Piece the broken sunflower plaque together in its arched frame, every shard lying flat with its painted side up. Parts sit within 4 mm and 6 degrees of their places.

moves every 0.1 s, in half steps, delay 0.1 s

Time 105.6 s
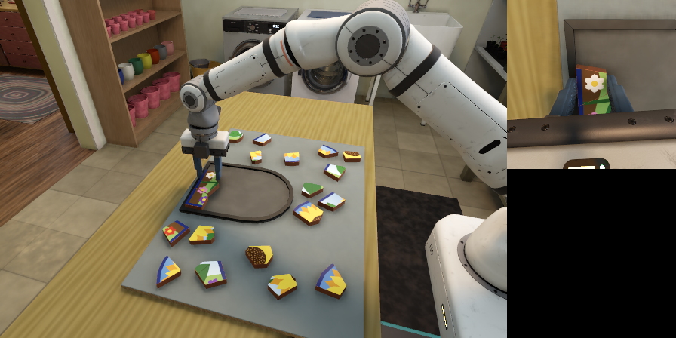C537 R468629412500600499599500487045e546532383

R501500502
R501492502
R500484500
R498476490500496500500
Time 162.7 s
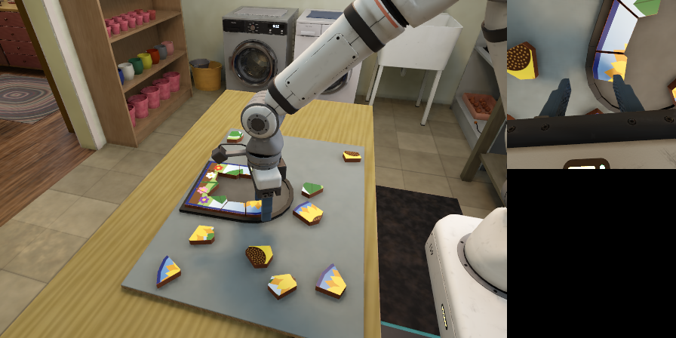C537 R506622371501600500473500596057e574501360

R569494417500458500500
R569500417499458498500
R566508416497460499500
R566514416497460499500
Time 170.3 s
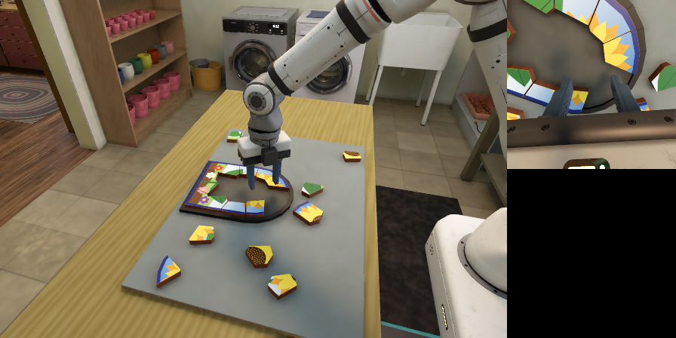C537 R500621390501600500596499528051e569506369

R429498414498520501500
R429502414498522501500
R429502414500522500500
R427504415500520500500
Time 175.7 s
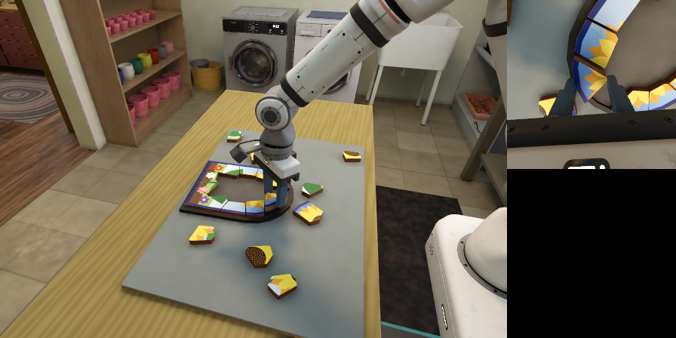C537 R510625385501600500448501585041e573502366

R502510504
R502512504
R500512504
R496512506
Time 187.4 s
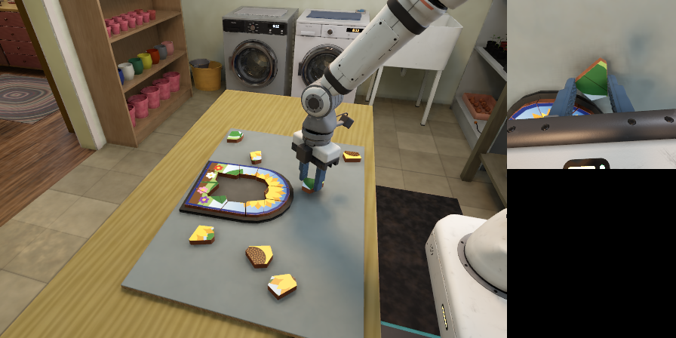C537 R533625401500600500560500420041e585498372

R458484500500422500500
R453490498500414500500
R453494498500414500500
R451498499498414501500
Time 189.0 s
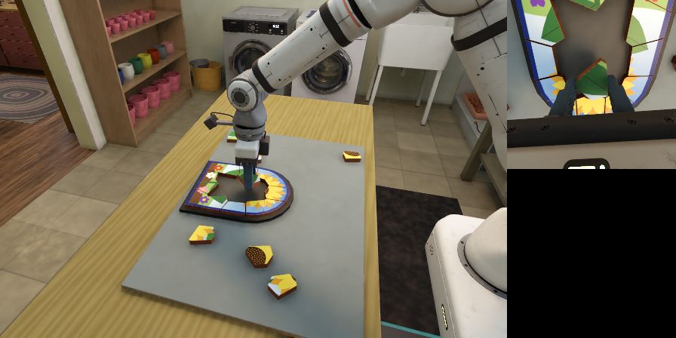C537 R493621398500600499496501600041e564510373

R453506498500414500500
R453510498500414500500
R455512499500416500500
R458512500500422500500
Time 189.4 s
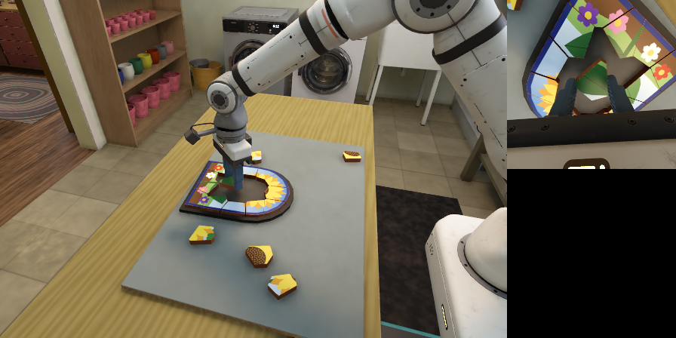C537 R483623397501600499438501578041e557515373

R467512500501438502500
R478512501500458500500
R489508501500478500500
R496504502500490500500
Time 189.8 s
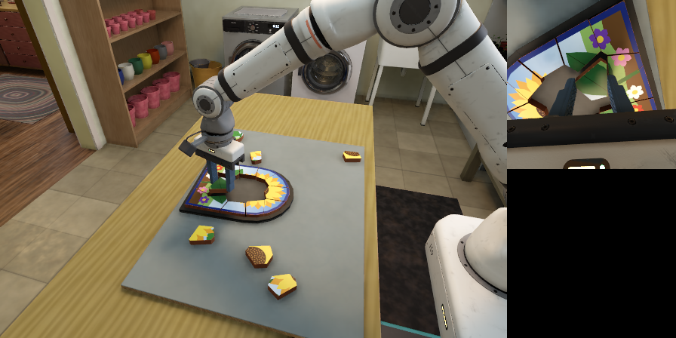C537 R478625396501600500416501555041e554518374

hold
hold
hold
R501504502
R501506502
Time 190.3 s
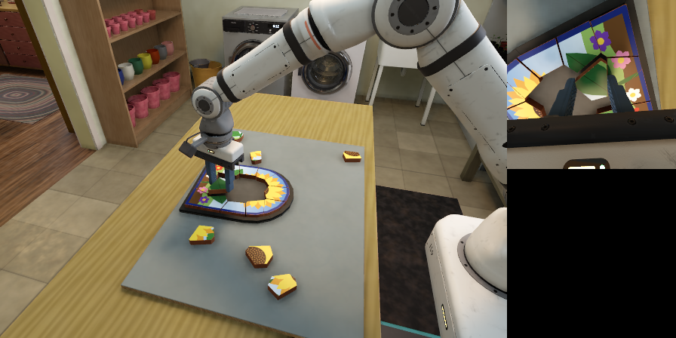C537 R478625396501600500415500552041e554519374

R501510502
R499512503
R499512503
R498512501
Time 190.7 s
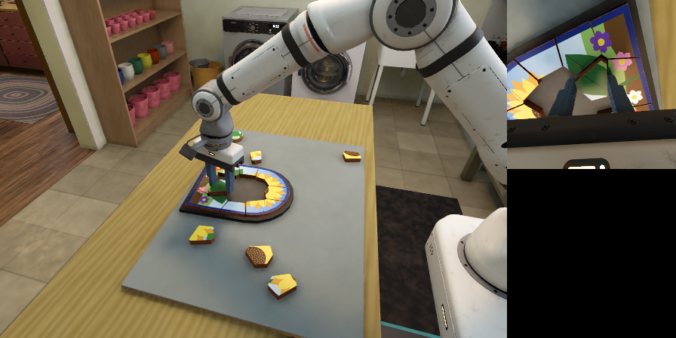C537 R477627396501600500415501553041e553520374

R497510499
R496508500
R496506502
hold
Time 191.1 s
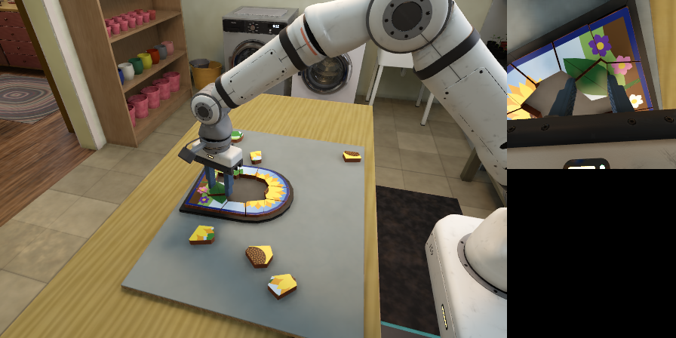C537 R477628396501600500415501553041e552520374

hold
R501502502498500501510
R501502502498500501506
hold
hold
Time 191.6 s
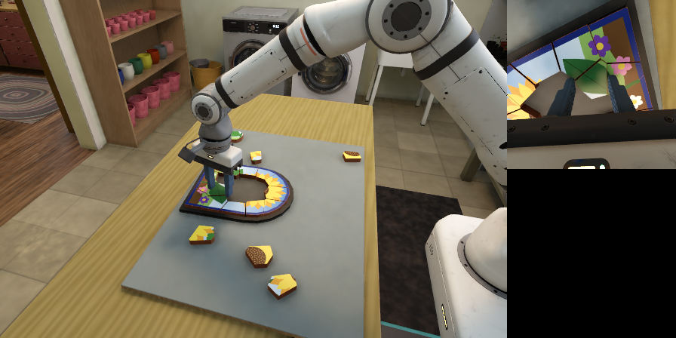C537 R477628396500600499415501553047e552521374

hold
R499498503
R500494504
R503484516500498500500
R505478533500496500503
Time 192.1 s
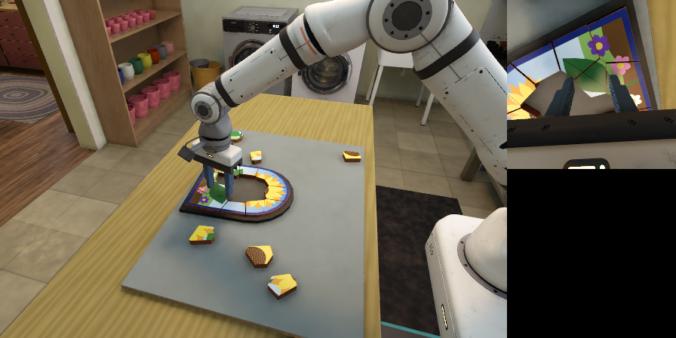C537 R476627396500600499415500553047e552520374

R506476564500492500500
R507482594500488500500
R511488617499486498500
R512494625499486498500
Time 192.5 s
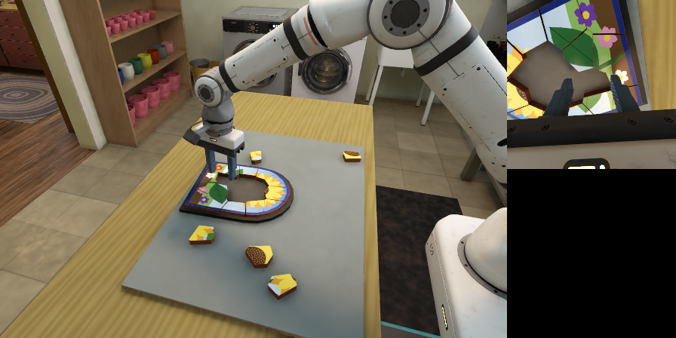C537 R478622411500600499411500546050e554523383

R511500627500484500500
R510506630500484500500
R510512630500484500500
R509518628501484502500
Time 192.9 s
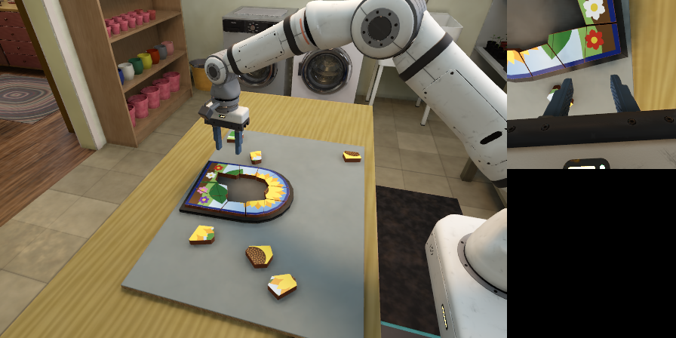C537 R480621434501600499407501537050e553530393

R510524619501486502500
R508526607502488499500
R504524580502490499500
R500518551
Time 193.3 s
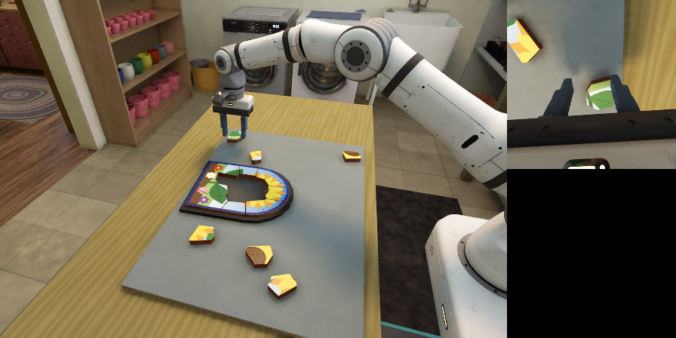C537 R482625459500600499404501527050e552546407

R499508525501498502500
R499504512
R498502505
hold
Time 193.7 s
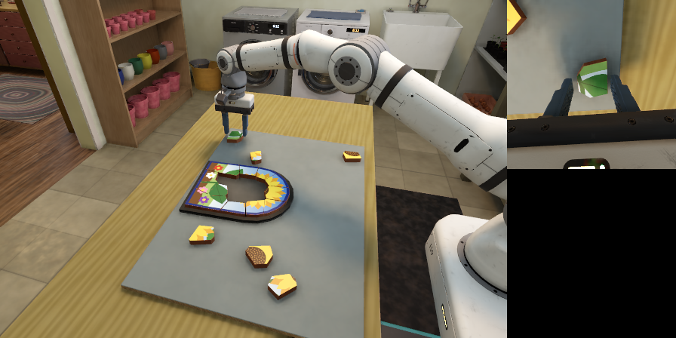C537 R482628465500600499403500525050e552552411

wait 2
R495502504
hold
R495502504
hold
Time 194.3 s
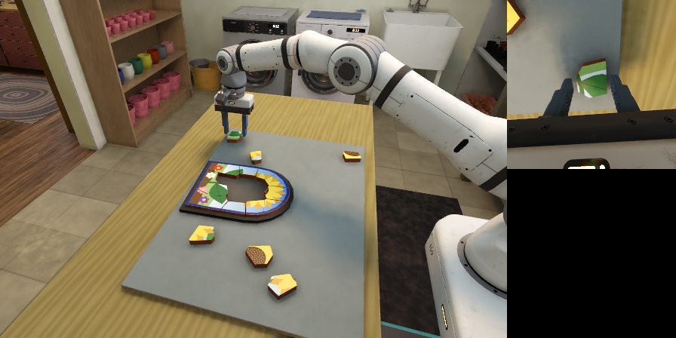C537 R482628465500600499403500525050e552553410

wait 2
R498512505
R499522503
R499520503
R497510504500500500489
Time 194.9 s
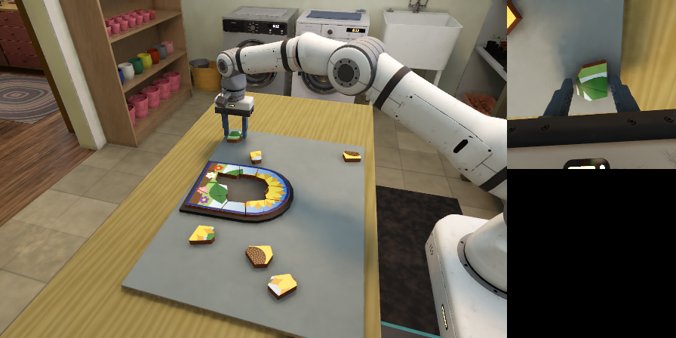C537 R482630465500600499403500525050e552553411

hold
hold
hold
hold
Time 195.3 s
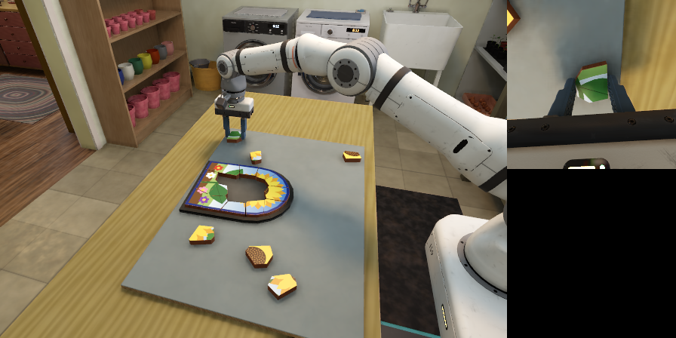C537 R482631465500600499403500525042e551553411

hold
R498500505500500500496
R498492505
R499484503
R499474498500504500500
R497470488500514500500
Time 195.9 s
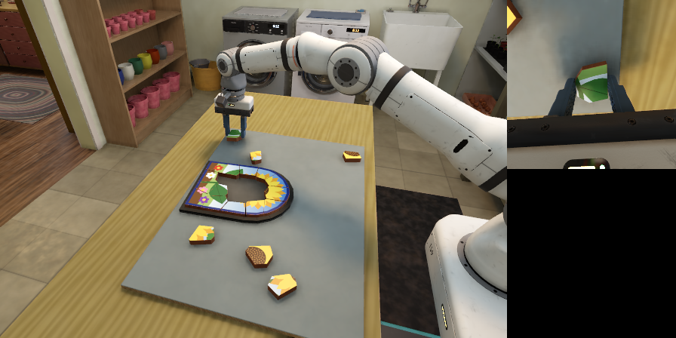C537 R482629465500600499403500525041e552553410

R494472454499540498500
R493478419499566498500
R493484400500580500500
R494490397500584500500
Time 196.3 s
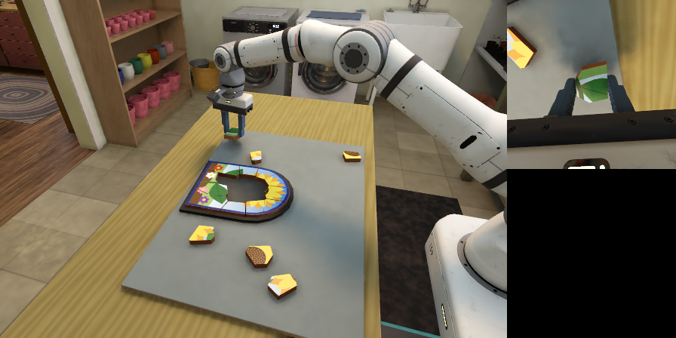C537 R481623456500600499413501550041e553543404

R494498397498586501500
R494502397497586499500
R495506396497586499500
R494510399500584500500
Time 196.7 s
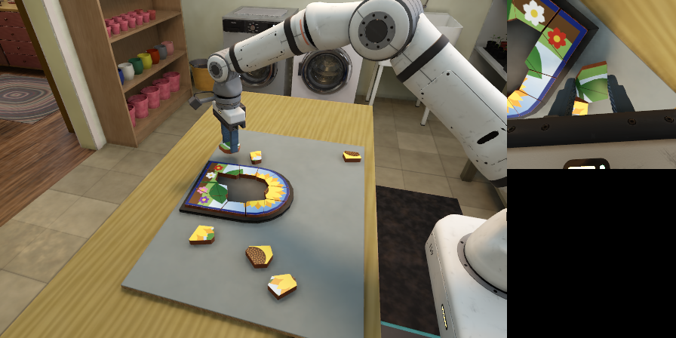C537 R480622433500600500459500591041e554529392

R492512404500578500500
R493512415498570501500
R496512440497552499500
R499510465499532498500
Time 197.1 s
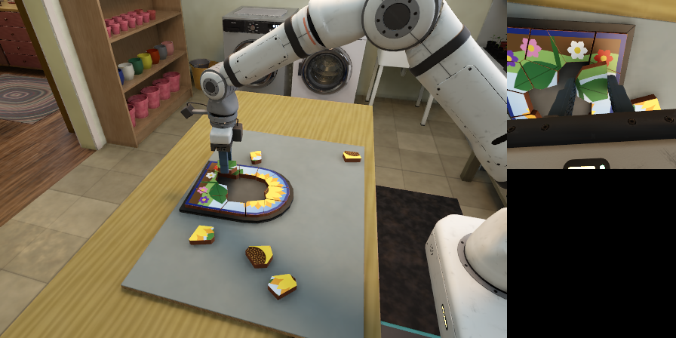C537 R479623413500600500514500599041e554522382

R499508485500516500500
hold
hold
hold
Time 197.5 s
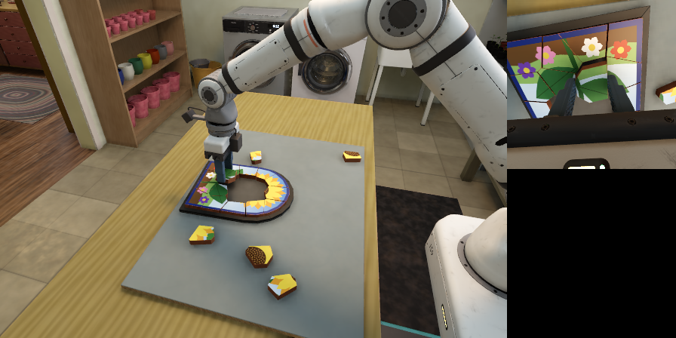C537 R479625408500600500529500596041e554521379

hold
hold
hold
R503502501
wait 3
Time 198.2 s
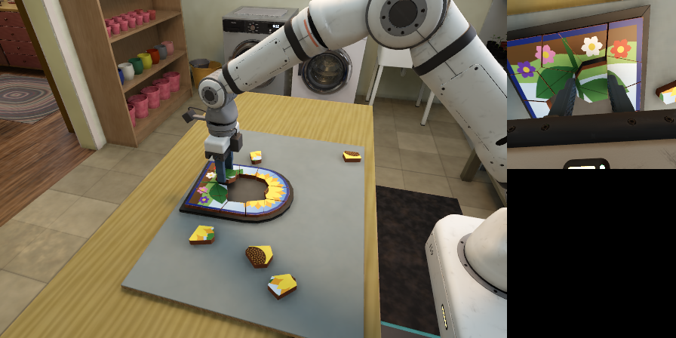C537 R479625408500600500529500596041e554521379

hold
R500506504
R500510504500498500500
R501512502
R501510502
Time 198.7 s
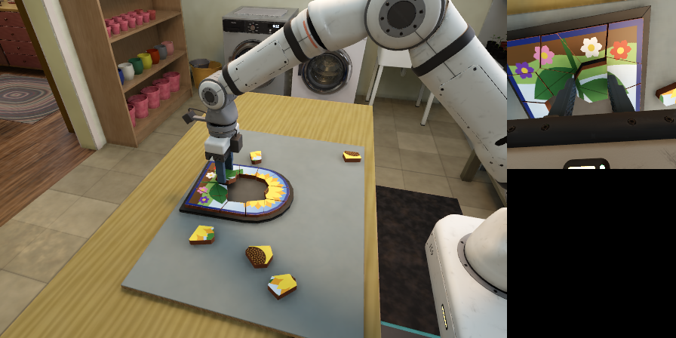C537 R479626408500600500528500596041e554521379

R499510503
R495512504
R495510504
R495506504
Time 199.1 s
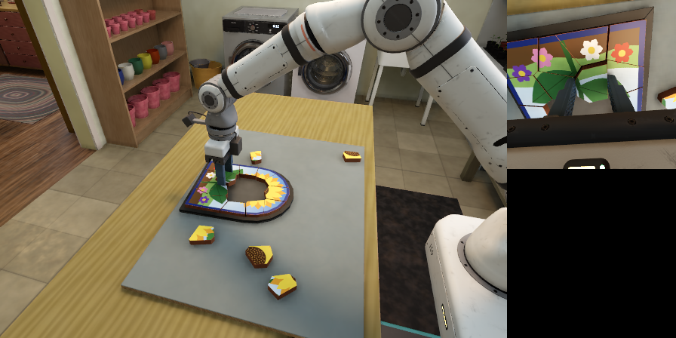C537 R479628408500600500528500596041e553522380

hold
hold
hold
R501502502498500501510
R501504502498500501506
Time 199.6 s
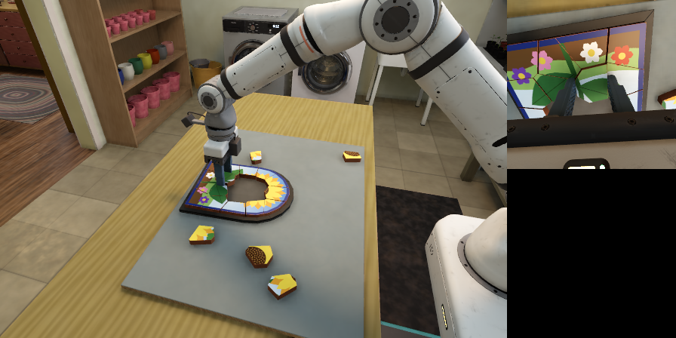C537 R478628408500600500528500596041e553523380

hold
hold
R501500502
R501496502
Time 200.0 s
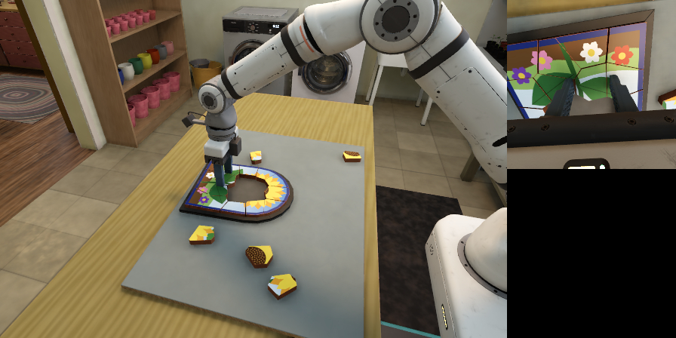C537 R478628408500600499528501596047e553523380

R499488498500506500500
R498480490500514500500
R495476471500532500506
R491478449500552500500
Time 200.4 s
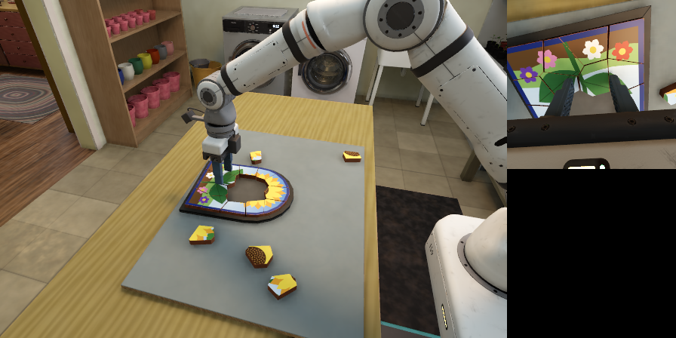C537 R478624405500600499539501592047e554521378

R490484432499570498500
R488490422499582498500
R489496419500586500500
R488502417500588500500
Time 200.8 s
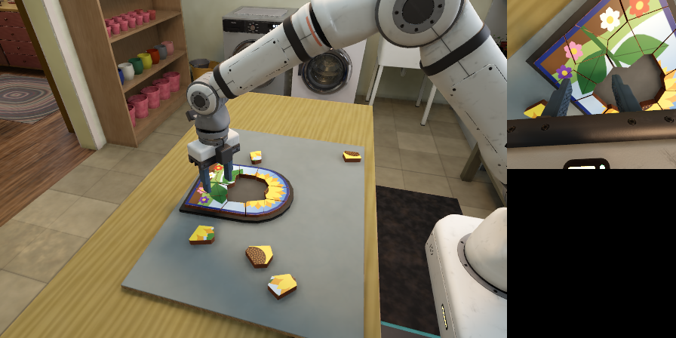C537 R475621389501600500582500557053e554517370

R488508417498588501500
R486514418498588501500
R487520420500584500500
R489524425500578500500
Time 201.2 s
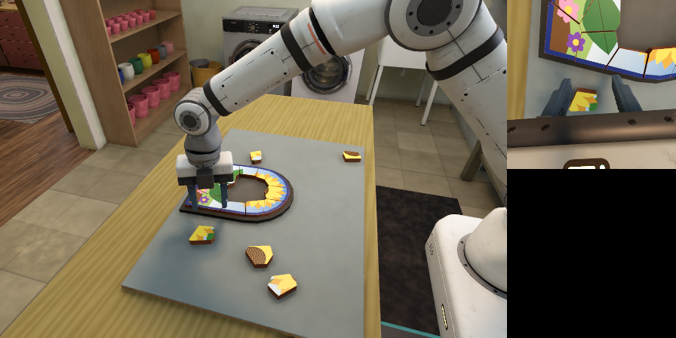C537 R473623371501600500600499497053e552517362

R490524441500564500500
R494520463498544501500
R496516482498524501500
hold
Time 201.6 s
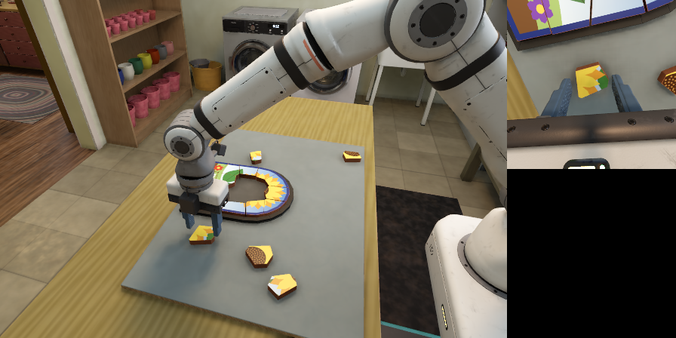C537 R471627362501600500593499464053e550518357

R500504500500502500500
hold
hold
R502512504
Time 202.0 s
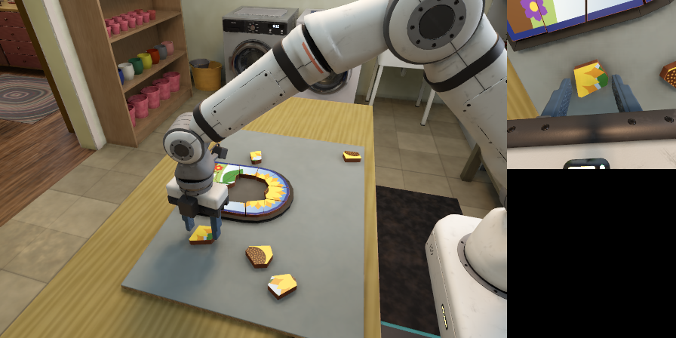C537 R471627362501600500593499463053e550518357

R503520505
R502520504
R501510502500500500489
hold
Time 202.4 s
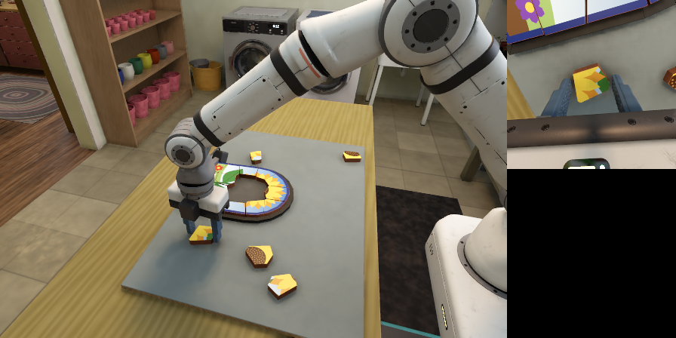C537 R471630362501600500593499463053e549519357

hold
hold
R502502504500500500495
R502494504
R502484504
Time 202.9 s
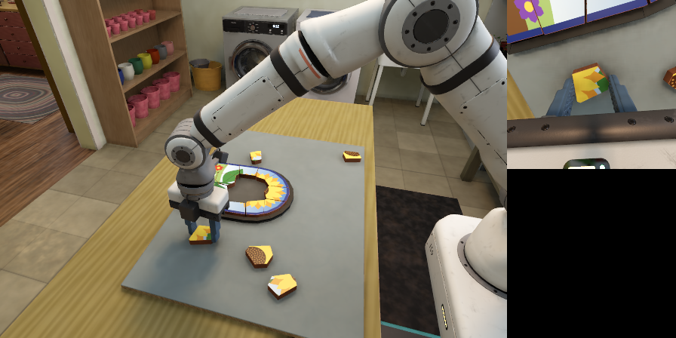C537 R471630362501600500593500463045e549519357

R502474504498496501500
R504470509498486501500
R511474524500460500500
R516478539499432498500
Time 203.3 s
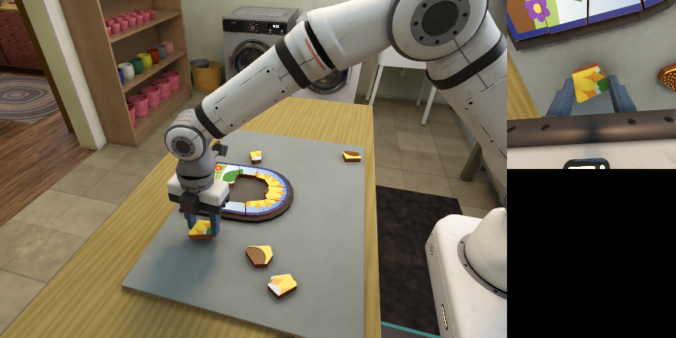C537 R472624363500600500595500470045e552516358

R520486548499418498500
R521492550500416500500
R523498549500414500500
R521500550500414500500
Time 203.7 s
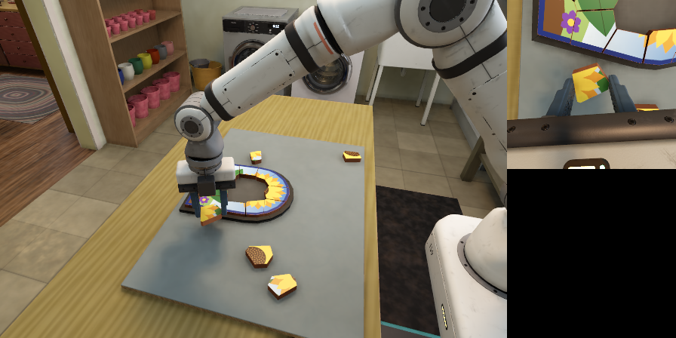C537 R476621372500600500596500528045e555514362

R521502550499414498500
R520502548500412500500
R520502548500412500500
R521502550500414500500
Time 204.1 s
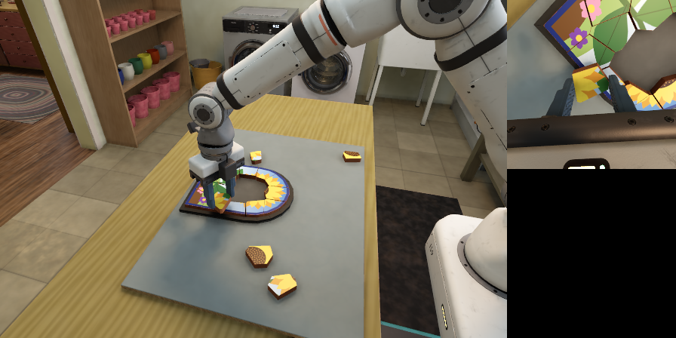C537 R480621381500600499567500574045e557513366

R521502550502414499500
R522502547502414499500
R522504547499414498500
R521506550499412498500
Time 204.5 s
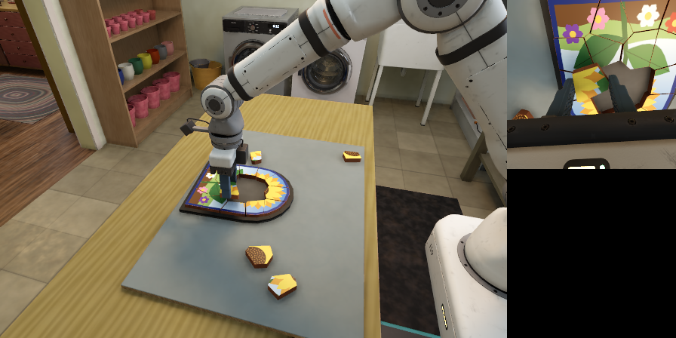C537 R484621392500600500503500600045e559513371

R521508550500412500500
R522510547500414500500
R519510546500420500500
R515512542500428500500
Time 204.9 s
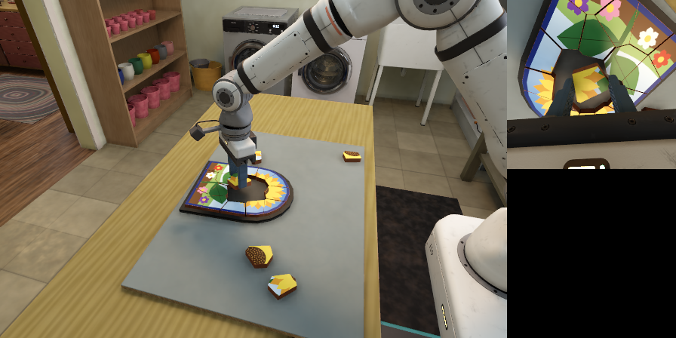C537 R489623402501600500443501582045e561513376

R512512530500448500500
R509510518500468500500
R504506509500484500500
hold
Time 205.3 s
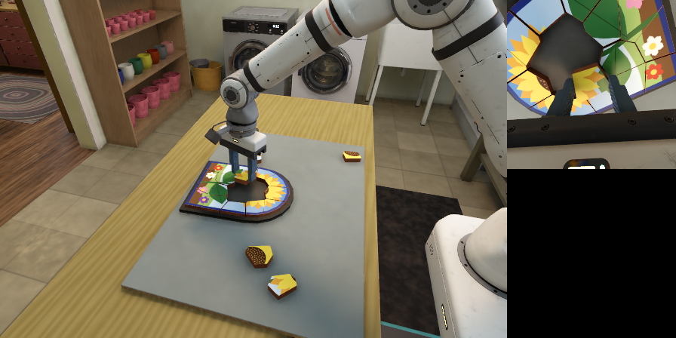C537 R491624407500600500419501559045e561514378

hold
hold
R499506503
R500510504
R502512504
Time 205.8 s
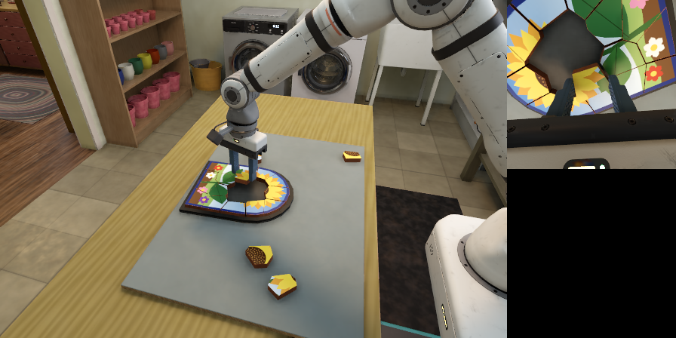C537 R491625407500600500419500558045e561514378

R501510502
R500510504
R499512507
R497510508
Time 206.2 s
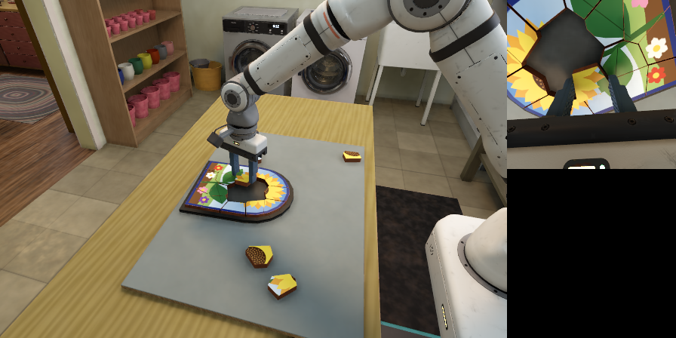C537 R491627407501600500419501558045e560515379

R497506508
hold
R502504504
hold
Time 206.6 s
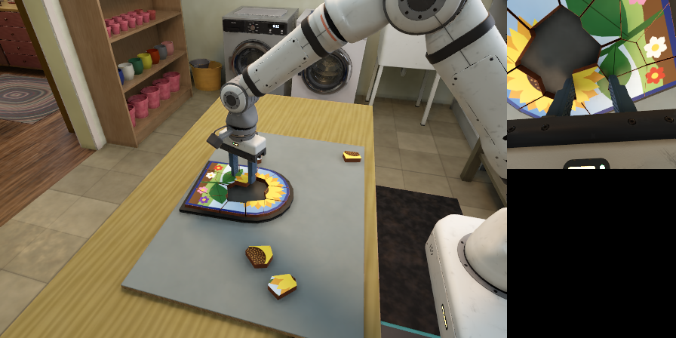C537 R491628409500600500419501559045e560516380

hold
hold
R499502503500500500510
R499502503500500500506
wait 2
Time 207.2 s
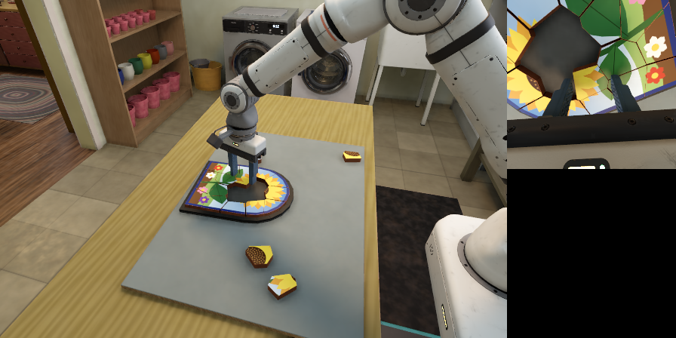C537 R491628409500600500419500559051e560516380

hold
R501498502
R502494499
R504484489500504500500
R506478475500512500503
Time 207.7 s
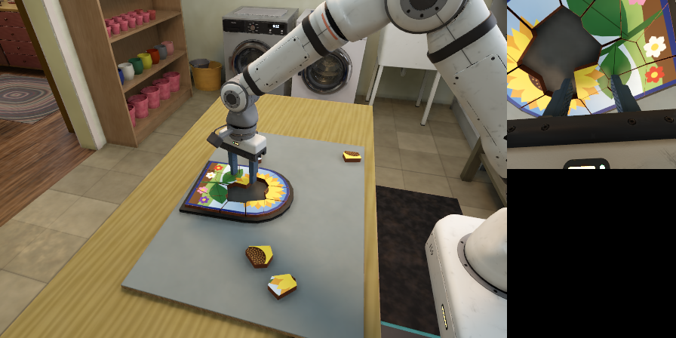C537 R491626408500600500420500559051e560515379

R509476449500524500500
R514482423499534498500
R517488406500540500500
R520492396500544500500
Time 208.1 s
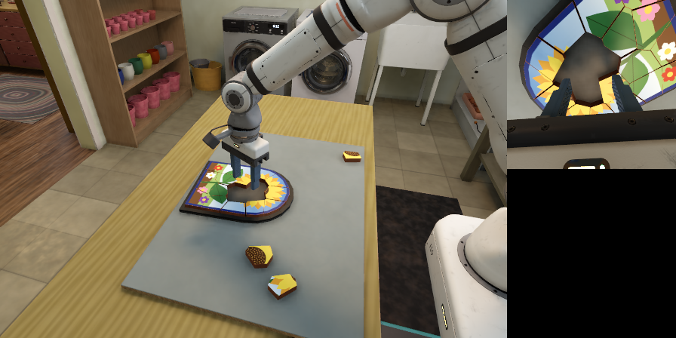C537 R494622393501600500435500576054e565509370

R522498392498546501500
R520504391498546501500
R520512393497546499500
R520518393499546498500
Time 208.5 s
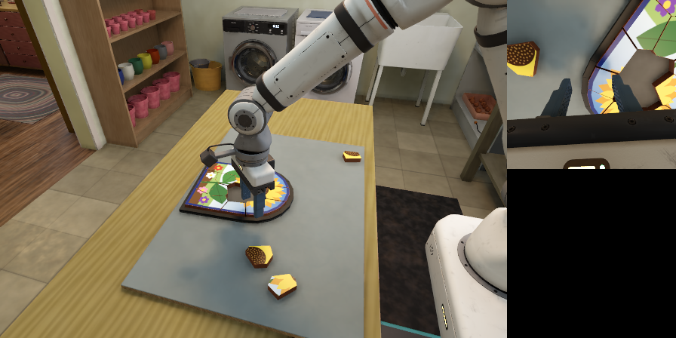C537 R497621372500600500460500591054e568504362

R519522400500544500500
R516522411498538501500
R512522437498528501500
R507518463497518499500
